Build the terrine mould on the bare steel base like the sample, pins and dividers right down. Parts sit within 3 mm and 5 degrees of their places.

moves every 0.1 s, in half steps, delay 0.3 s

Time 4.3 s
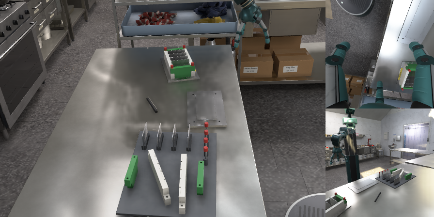C533 R588668642500600500406500534148t500416653i573542653m427542653e615590603

hold
B500500506
B500500520
R499500497 B500500535
B500500539
B500500528
B503500512
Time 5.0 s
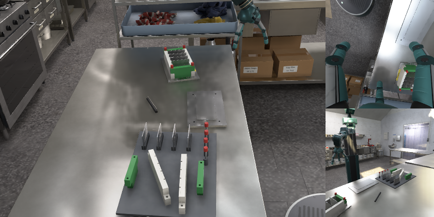C533 R584668638500600500405500531148t500416653i573542653m427542653e613590601

R503500503 B512500506
B526500512
B541501521
B552501527
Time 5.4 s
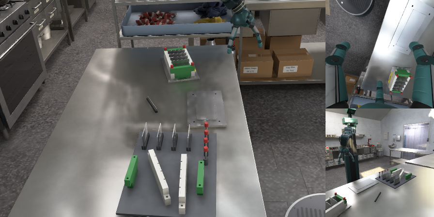C533 R576668630500600500403500524148t500416653i573542653m427542653e608589594

B559502530
R489504496 B561502531
B560502530
B554501526
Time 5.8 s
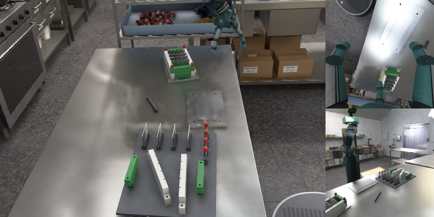C533 R553668627499600500402500518148t500416653i573542653m427542653e590589593

B544501522
B532501517
R506496500 B518500510
hold
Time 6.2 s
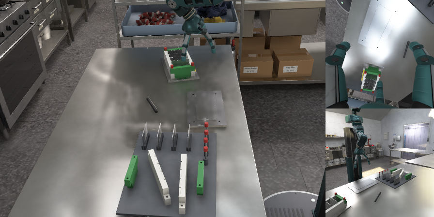C533 R521669619500600500400500509148t500416653i573542653m427542653e560590589

hold
hold
hold
hold
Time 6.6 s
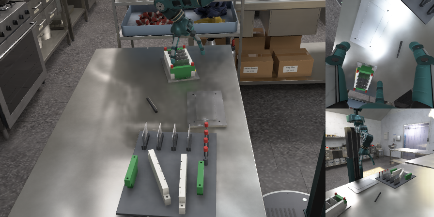C533 R512669616500600500400500507148t500416653i573542653m427542653e550590587

hold
hold
hold
hold
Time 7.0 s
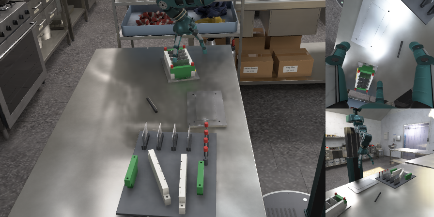C533 R514668617500600500400500507148t500416653i573542653m427542653e550590587

hold
R487498489499492502500t500503500i498499500m502499500
R472498477499484504500t500508500i493496500m507496500
R458496462497476508500t500512500i490494500m510494500
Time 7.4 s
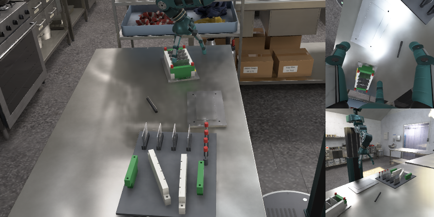C533 R514668617500600500400500507148t500416653i573542653m427542653e550590587

R451492451497470508500t500510500i490495500m510495500
R447488446497466509500t500508500i491495500m509495500
R448490442495464509500t500505500i491495500m509495500
R449488440495462507500t500505500i491495500m509495500
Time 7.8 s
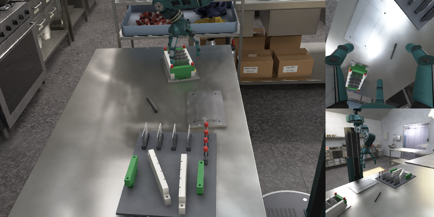C533 R507668611496600498400496494131t500426653i564537653m436537653e548589584

R450490438497462508500t500506500i491495500m509495500
R452488437497464508500t500507500i491495500m509495500
R457488434497464508500t500508500i490494500m510494500e487514459
R460488433498462506500t500508500i490494500m510494500e492520457
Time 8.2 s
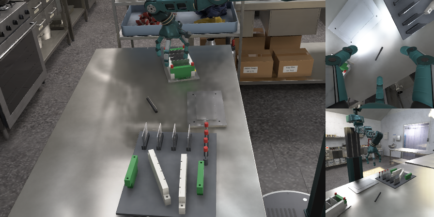C533 R496665598492599494406490467110t500434653i553531653m447531653e545591575

R464488432498462506500t500508500i490494500m510494500
R464486432496462505500t500508500i490494500m510494500
R464484432498462506500t500508500i490494500m510494500
R471488431499462504500t500510500i495497500m505497500
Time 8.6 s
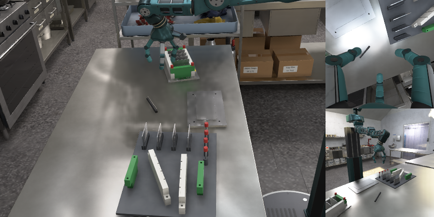C533 R487663584490599489419486443086t500444653i542524653m458524653e542593566

R474486429499464504500t500512500i496498500m504498500
R474486428499464504500t500512500
R478486429501462504500t500506498i490494497m510494497e494506456
R481486428501462503500t500502500i499499500m501499500e502510456
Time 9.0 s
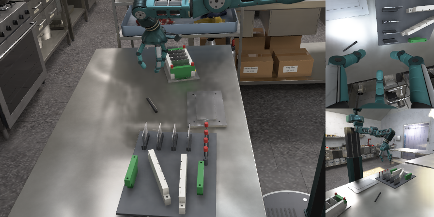C533 R480660570490598485438482423064t500455653i533519653m467519653e540592557

R483486426501462503500t500502500
R485484427501462503500i504502501m496502501
R488482430501462503500
R491486429501464503500
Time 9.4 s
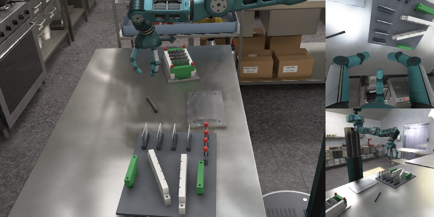C533 R476657554493598483462481409050t500463652i528516652m472516652e539592548

R493484428503464503500
R495482428504462501500
R497484429504462501500
R499484430506462502500
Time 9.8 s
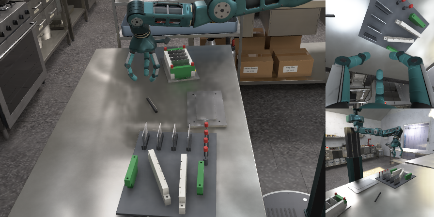C533 R473653539496598483489482402053t500465652i530518653m470518653e540594538

R501484430506464502500
R504482429506464502500
R505482430506462502500
R507482431508462503500
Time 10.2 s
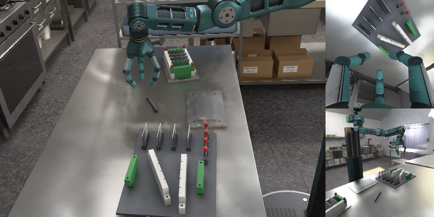C533 R473650524499599486516486402053t500465652i530518653m469518653e541594529

R509482433508464503500
R510482434508464503500
R512480434508464503500
R512480436509464503500
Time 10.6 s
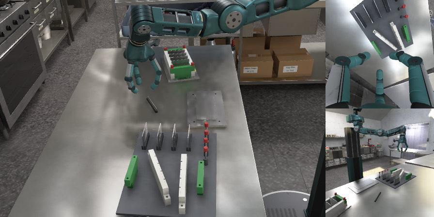C533 R474646509501600491543492410053t500465652i530518653m469518653e543595520

R513484443509468503500
R509496461506478502500
R505510479502490501500
R502512494500496500500
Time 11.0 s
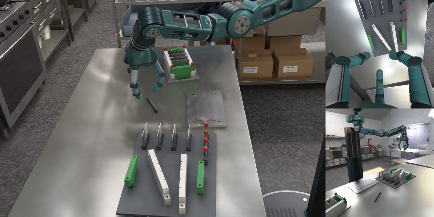C533 R477642496500600498565498424053t500465652i530518653m469518653e547596511

R500506500
R499500502500500500500
hold
hold
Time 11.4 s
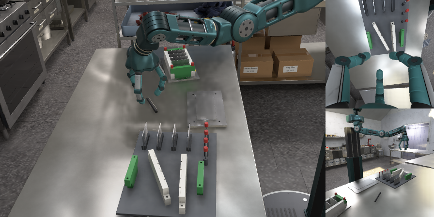C533 R478643492500600500571500429053t500465652i530518653m469518653e549598508

R501500498
R500504500
R500512500e500510500
R499522502e500522500
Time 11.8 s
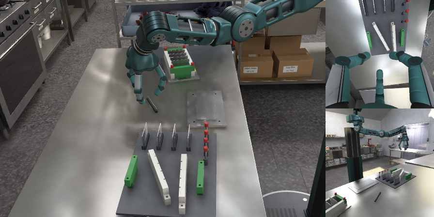C533 R478643492500600500571500429053t500465652i530518653m469518653e549598508

R500532500e500532500
R500540500e500538500
R500546500e500540500
R500542500e500538500
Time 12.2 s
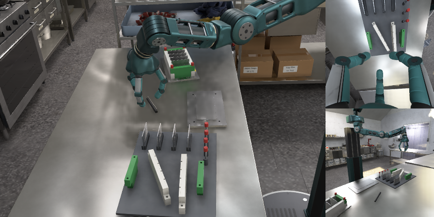C533 R478647492500600500571500429053t500465652i530518653m469518653e549600508

R500538500e500536500
R500532500e500534500
R500536500e500536500
R500536500e500538500
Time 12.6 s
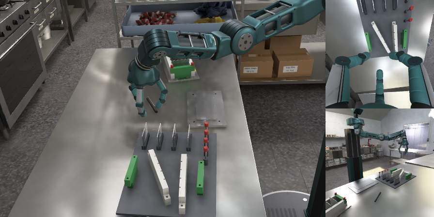C533 R478656492500600500571500429053t500465652i530518653m469518653e549608508

R500538500e500540500
R500540500e500540500
R500540500e500540500
R500540500e500540500
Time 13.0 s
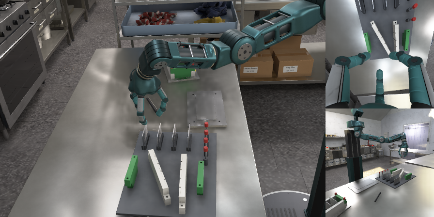C533 R478664492500600500571500429053t500465652i530518653m469518653e549616508

R500542500e500542500
R500540500e500542500
R500544500e500544500
R500544500e500544500
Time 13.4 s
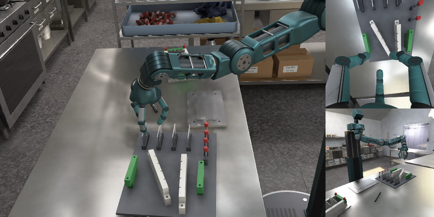C533 R478672491500600500571500429053t500465652i530518653m469518653e549624508

R500542500e500544500
R500546500e500546500
R500546500e500546500
R501546503e500546500
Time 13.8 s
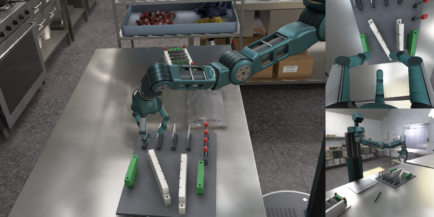C533 R478682491500600500571500429053t500465652i530518653m469518653e549633508

R499538502e500540500
R500540500e500540500
R500542500e500542500
R500542500e500542500
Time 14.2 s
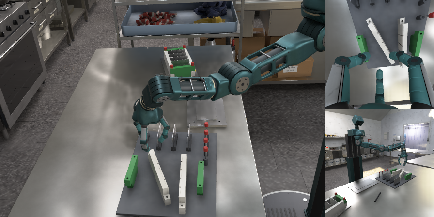C533 R478692492500600500571500429053t500465652i530518653m469518653e549645508

R500542500e500544500
R500542500e500544500
R502542501e500544500
R500536500e500538500
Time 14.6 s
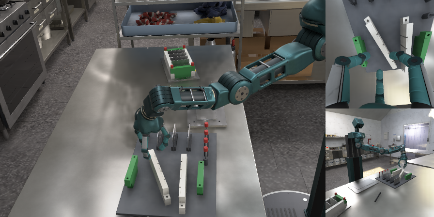C533 R478700492500600500571500429053t500465652i530518653m469518653e549652508

R500528500e498534499
R500518500e498524499
R500508500e500512500
hold
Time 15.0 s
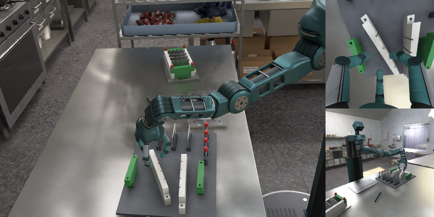C533 R478708492500600500571500429053t500465652i530518653m469518653e549661508

hold
R502516494
R506532489
R506542487
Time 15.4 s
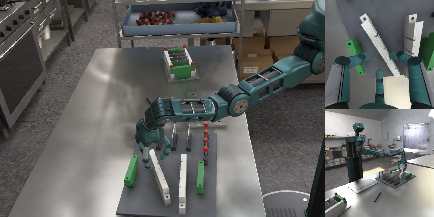C533 R478710492500600500571500429053t500465652i530518653m469518653e549664508

R503542491500498500500
R501536496
R500526500
R500514500
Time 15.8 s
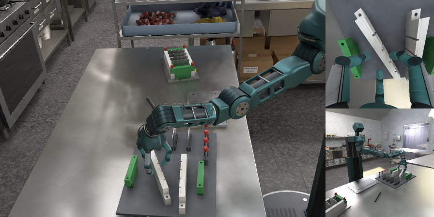C533 R479716490500600500571500429053t500465652i530518653m469518653e549666507

R500504500
hold
Rt500503500i497498500m503498500
Rt500505500i495497500m505497500
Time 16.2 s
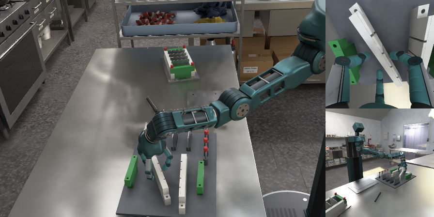C533 R479721489500600500571500430053t500465652i530518653m469518653e550667507

Rt500505500
Rt500505500i495497500m505497500
Rt500505500i495497500m505497500
Rt500505500i499500500m505497500
Rt500505500m505497500
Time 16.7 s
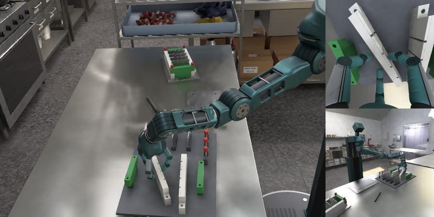C533 R479721489500600500571500430045t500469652i527515653m473515653e550668507

Rt500505500m505497500
Rt500505500m505497500
Rt500505500m505497500
Rt500505500m505497500
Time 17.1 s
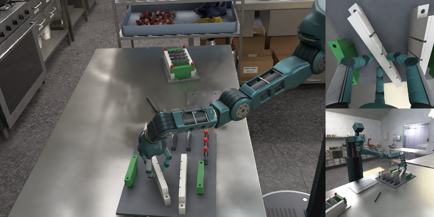C533 R479721489500600500571500430035t500476652i525514653m479512653e550668507

Rt500505500m505497500
Rt500505500m505497500
Rt500505500m505497500
Rt500505500m505497500
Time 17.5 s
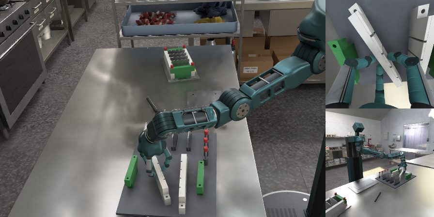C533 R479721489500600500571500430027t500482652i526515653m485509653e550668507

Rt500505500m505497499
Rt500505500m506497499
Rt500505500m501499500
Rt500503498i495497498m504498497
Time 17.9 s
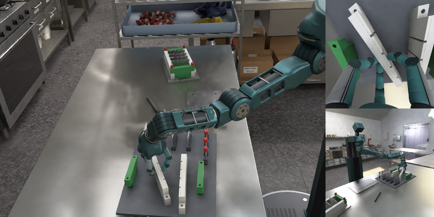C533 R479721489500600500571500430019t500488653i526515653m490506653e550668507

Rt500508495i486492495m512493492
Rt500511493i482490492m516491489
hold
hold
hold
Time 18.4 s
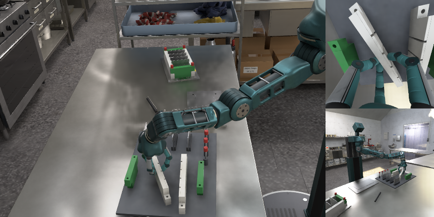C533 R479721489500600500571500430013t500492652i525515653m493504652e550668507

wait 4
R500496500
R500480500
R500460500
R500438500
R502426501t500511494i483490493m515491490
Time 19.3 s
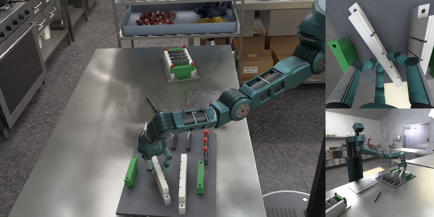C533 R479721489500600500571500430011t500493652i524514652m494503652e550668507

R502434501t500513493i481489491m517490488
R502454501t500514491i479488489m519489486
R500478500t500515491i478487489m520488485
R499490502
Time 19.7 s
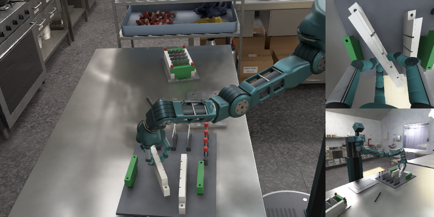C533 R478708489500600500571500430011t500493652i524514652m494503652e549664506

hold
hold
hold
R501492498e500488500
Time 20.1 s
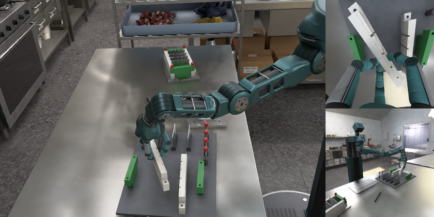C533 R478704489500600500571500430011t500493651i524514652m494503652e549661506

R501480498e500476500
R500464500e500464500
R502454501e500456500
R502444501e498448499
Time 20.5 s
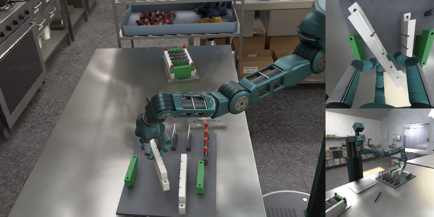C533 R478703489500600500571500430011t500493651i524514652m494503652e549660506

R502440501e498444499
R502444501e498446499
R500448500e498448499
R500452500e500452500
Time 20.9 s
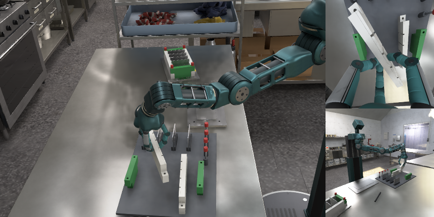C533 R479693489500600500571500430011t500493651i524514652m494503652e549651506

R501452503e500452500
R501452503e500452500
R500452500e500452500
R500454500e500454500
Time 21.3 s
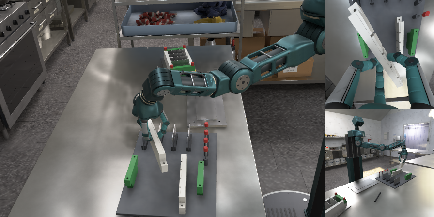C533 R478682489500600500571500430011t500493651i524514652m494503652e548641506

R502454501e500454500
R502458501e500456500
R502466501e500460500
R502478501
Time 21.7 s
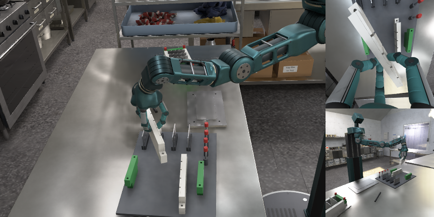C533 R478672489500600500571500430011t500493651i524514652m494503652e548631506

hold
hold
hold
hold
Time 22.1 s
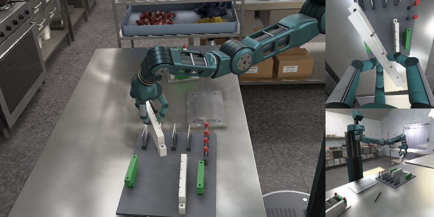C533 R479666489500600500571500430011t500493651i524514652m494503652e549623506

hold
R506494519500502500500
R513494541500504500500
R523502567501506498500
R529512586501506498500
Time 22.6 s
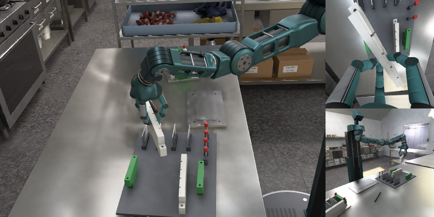C533 R479666489500600500571500430011t500493651i524514652m494503652e549625507

R533522599501506498500
R533526599500508500500
R533528599500508500500
R533530599501508498500
